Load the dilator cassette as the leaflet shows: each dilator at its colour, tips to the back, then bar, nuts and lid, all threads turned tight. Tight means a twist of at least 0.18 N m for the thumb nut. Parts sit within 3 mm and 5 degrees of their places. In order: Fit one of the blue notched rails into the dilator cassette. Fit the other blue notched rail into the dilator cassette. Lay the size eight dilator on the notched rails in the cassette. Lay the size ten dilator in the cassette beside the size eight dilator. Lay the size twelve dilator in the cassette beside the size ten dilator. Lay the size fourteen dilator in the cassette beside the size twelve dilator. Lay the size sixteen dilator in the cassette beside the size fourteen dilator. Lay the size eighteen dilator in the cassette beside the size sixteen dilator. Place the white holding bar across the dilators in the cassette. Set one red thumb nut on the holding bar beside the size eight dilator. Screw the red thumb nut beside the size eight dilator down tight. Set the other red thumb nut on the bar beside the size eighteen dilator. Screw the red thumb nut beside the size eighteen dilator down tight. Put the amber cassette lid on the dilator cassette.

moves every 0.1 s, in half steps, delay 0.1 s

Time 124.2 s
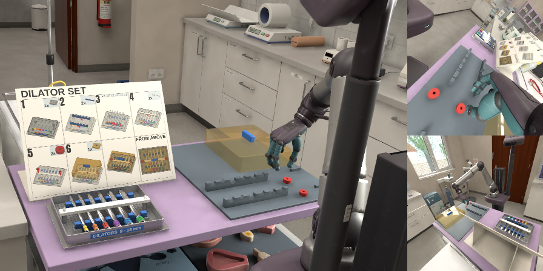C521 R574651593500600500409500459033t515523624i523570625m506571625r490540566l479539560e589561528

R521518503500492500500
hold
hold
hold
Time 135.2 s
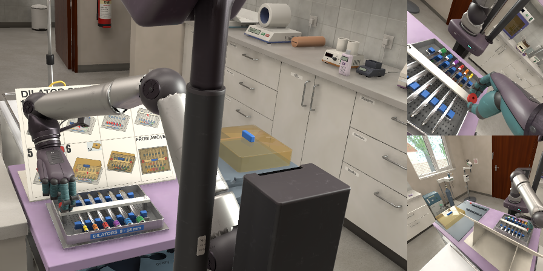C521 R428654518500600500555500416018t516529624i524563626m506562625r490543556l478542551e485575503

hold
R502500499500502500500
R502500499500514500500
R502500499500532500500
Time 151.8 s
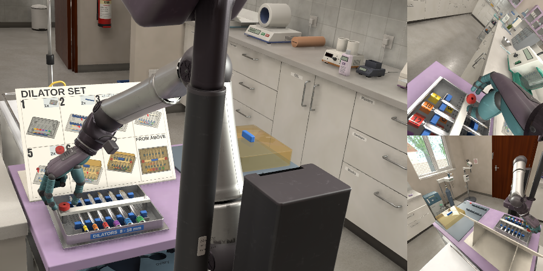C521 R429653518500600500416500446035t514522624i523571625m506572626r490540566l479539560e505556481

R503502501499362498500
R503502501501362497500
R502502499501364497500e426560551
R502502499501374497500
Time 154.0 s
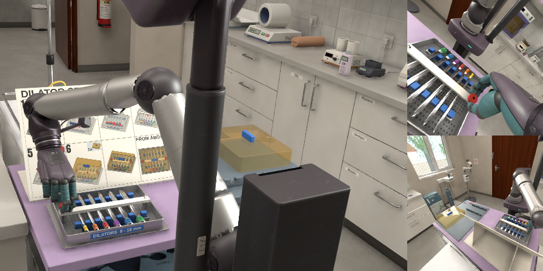C521 R429654518500600500554500416020t516529624i523564626m506563626r490540564l479539558e483574500

R503498501500512500500t500507498m500494498r500500497
R503498501500528500500i499495499l500500498
R503498501500556500500m500495498r500500497l500500498
R503498501501578502500t501509498i499495499m500494498l500500498
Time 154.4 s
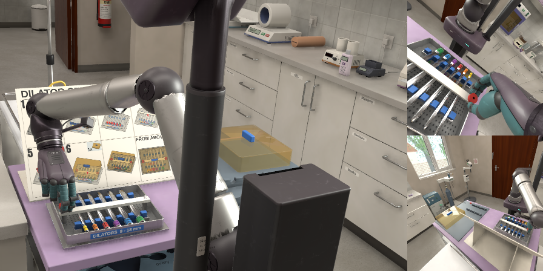C521 R429654518500600500542500409019t515529624i524563626m506563626r490540560l479539555e485573500

R503498501501602502500t501510498r500501497l500501498e544464483
R504496502501620502500t502511497i499494498m500493497l500501498
R504498502499630503500
R505498504499636503500r500501499l500501499
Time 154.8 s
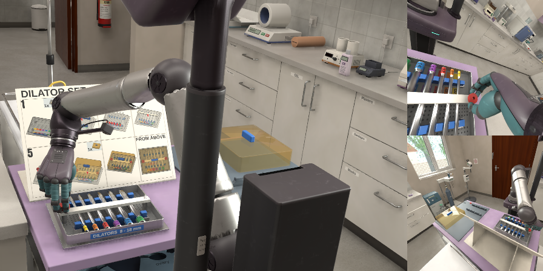C521 R429654518500600501478501402019t515530624i524563625m506563626r490541558l479540552e494566496

R507498503499636503500r500501499l500501499
R506498501501636502500
R506498501501636502500
R504496499501636502500i499493498r499501499l500501499
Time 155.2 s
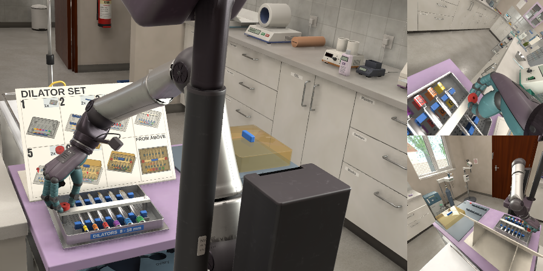C521 R429654518501600500415501447019t515530624i524563625m506563626r490541557l478541551e504557484

R502494499501630502500
R499494498501620502500
R496494498501602502500
R496494498501588502500
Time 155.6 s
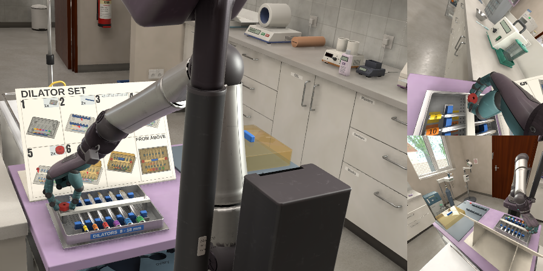C521 R429654518501600500401501517019t515529624i524562625m506563625r490542556l478542551e511552469

R497494499501574502500
R497494499501566502500
R498494501501560502500t503512497i499496499m500495498r500501500
R501494502501558502500
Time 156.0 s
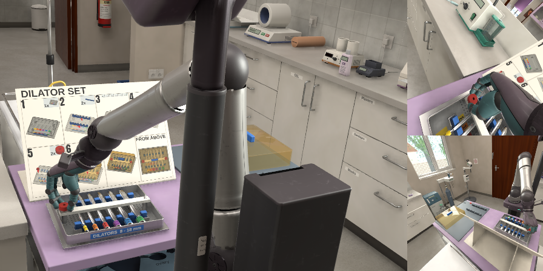C521 R428654518501600499417501556019t514528624i524561625m506562625r490542556l478542551e510551462

R502494503501560502500
R502494503502564499500t504513497e469504453
R502494503502572499500
R503492501502582499500
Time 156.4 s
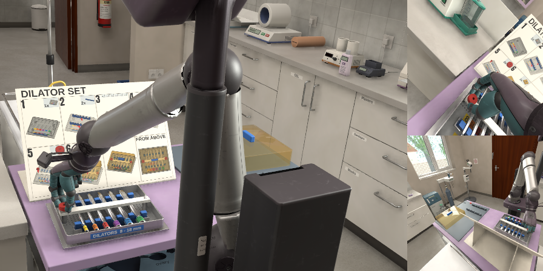C521 R429654518500600499443501582019t515528624i524562625m507562625r490543556l478542551e506552455

R502494499503594501500
R501496494503610501500
R500498493503624498500
R500500493502632499500
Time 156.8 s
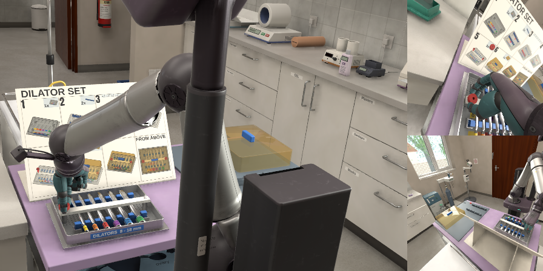C521 R429654518499600500500500600019t515529624i524563625m507563626r490543556l478542551e493556446

R498502494501636497500t504511497i499494498m499493498
R499500496499636498500
R501500497499636498500
R502500499497634499500
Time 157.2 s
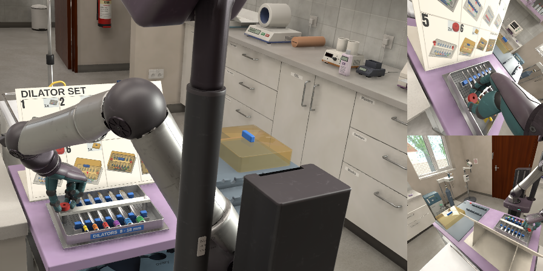C521 R429654518499600501565500576018t516530624i524564626m506563626r490543556l478542551e477564442

R500498500497632499500
R501498502497622499500
R503498501497604499500
R503498501497580499500
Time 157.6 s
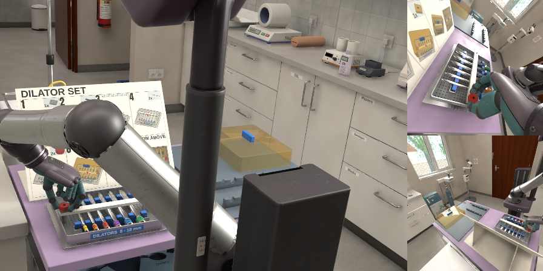C521 R428654518500600501600500504018t516530624i524563625m506563626r490543556l478542551e459579451

R503498501497556499500
R503498501497532499500
hold
hold
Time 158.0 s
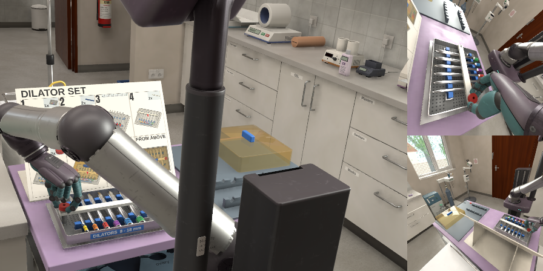C521 R428654518500600501598500479018t516530624i524563625m506563626r490543556l478542551e456582455

hold
R503498501498486501500t501507498i499495499m500495498
R503496501500468500500t500502500i500499500m500499500e506494477
R502496499500440500500t500498500i500502500m500502500
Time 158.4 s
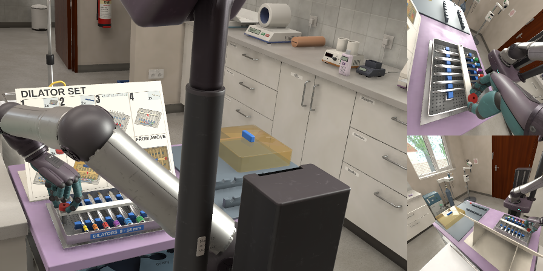C521 R429654518500600501599500485019t516529624i524564626m506563626r490543556l478542551e457581454

R502496499500416500500t500497500i500504500m500504500
R502496496499392498500t500494500i500507500m500508500r500500501l500499501
R501496494499376498500t500494500m500508499r500497503l500498503
R502498492501366497500m500505499r500498506l501497504
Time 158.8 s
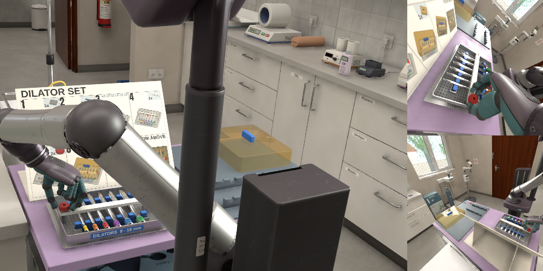C521 R428654518499600500591501541032t516524624i524570626m506571626r490542557l478541552e465573445

R503498493501362497500t499498500i499501500m501501499r500499504l501499504
R503498493501362497500r500500503
R503498493500362500500r500500502l500500502
R502496496500362500500m500499500r500500502
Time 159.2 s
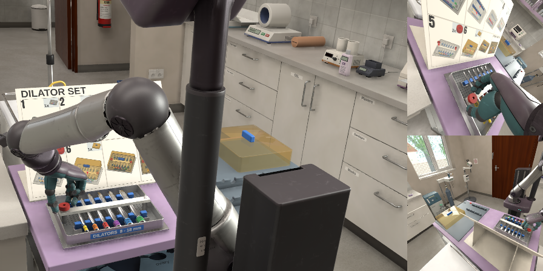C521 R428654518500600500543500590035t515522624i524571626m507572625r490541562l478540555e479564442

R504492499500364500500r500500502l500500502
R505490504502376499500r500500502
R505492508502390499500r500500502l501500502
R504494509502408499500r500500502
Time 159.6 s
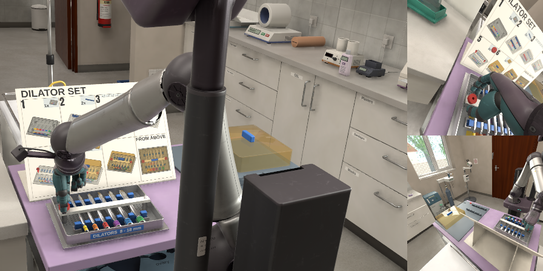C521 R429653518501600499460501592035t515522624i523571626m506571625r490541564l478540558e503553451

R501494509501422502500
R502494506501434502500l500500501
R501496502501438502500
R502500499500440500500
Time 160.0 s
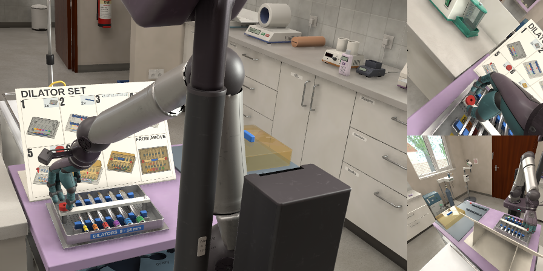C521 R428652519500600500425500567035t515522624i523571626m506571625r490541566l478539559e510551458

R499500496500438500500
R499498496500434500500
R499498496500430500500
R502498499500418500500
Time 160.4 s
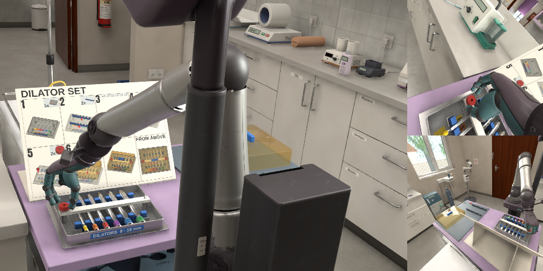C521 R428652518501600500406501534035t515522624i523571626m506571625r490541566l478539559e511551465

R504500499499406503500
R508502502499388503500
R511504502498374501500
R511504502500366500500e446536593
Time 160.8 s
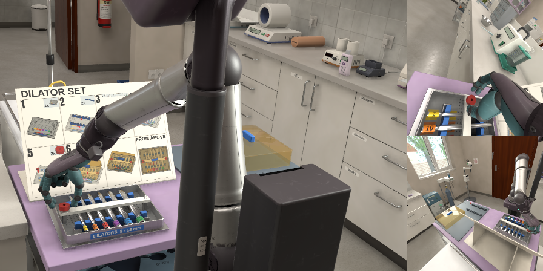C521 R428653518500600501403501474035t515522624i523571626m506571625r490541566l478539559e507554476

R509504503500362500500e437546594
R506504501499362498500
R503504501499362498500
R502502499499362498500
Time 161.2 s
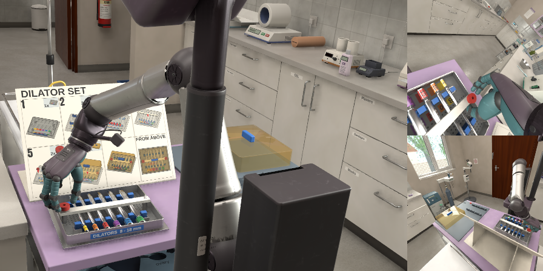C521 R429653518499600501453500412035t515522624i523571626m506571625r490541566l478539559e497562491

R502502499501364497500
R502502499501374497500
R502502499501386497500e439542516
R502502499501410497500
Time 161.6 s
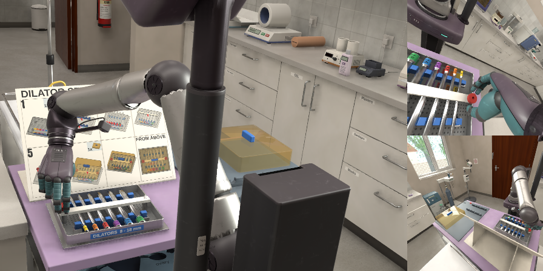C521 R429654518499600500519500402035t515522624i523571626m506571625r490541566l478539559e489569498

R502502496501434497500
R503502498502462499500
R504502499502482499500
R503500501
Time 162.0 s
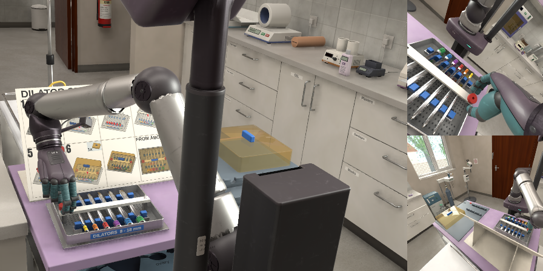C521 R429654518500600500554500416035t515522624i523571626m506571625r490541566l478539559e482573498

hold
hold
Rt500505500i500494500m500495500
hold
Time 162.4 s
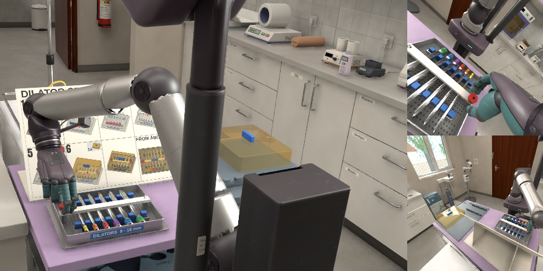C521 R429654518500600500554500416034t515522624i523571626m506571625r490541566l478539559e482573498

Ri500493500m500495500
Rt500504500i500493500m500495500
Rt500504500i500493499m500495500
Rt500504500i500499499m500495500
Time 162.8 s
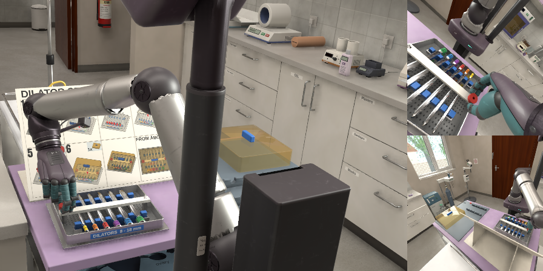C521 R429654518500600500554500416022t515528624i524564626m506565626r490541566l478539559e482573498

Rt500502499i500496498m500499499
Rt501506498i499494498m500497498r500500499l501500499
Rt501508498i499492499r500500497l501500497
Rm500495498
R502498499500506500500t501509498i499492498r500500497
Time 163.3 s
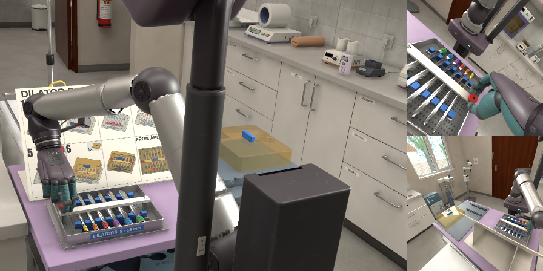C521 R429654518500600500554500416020t515529624i524563626m507564625r490541563l479540557e482573498

R502498499500520500500t501510497m499494498r500500497l500500498
R503498501500542500500i498492497l500500498
R503498501501566502500r500500497l500501498
R503498501501590502500r500501497l501501498
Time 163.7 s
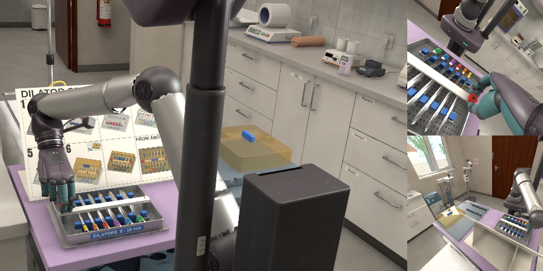C521 R429654518501600500541500409019t515529624i524562626m506563625r490540561l479540555e483573498

R503498501501612502500
R504498502499626503500m500496498r500501497l500501498e559452466
R504498502499634503500
R504498502499636503500
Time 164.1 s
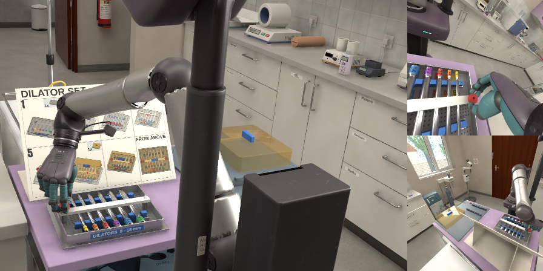C521 R429654518501600500468501405019t514529624i524563626m506563625r490542557l479541552e494564494

R507498503501636502500r500501499l500501499
R506498501501636502500
R506498501501636502500
R503496501501632502500
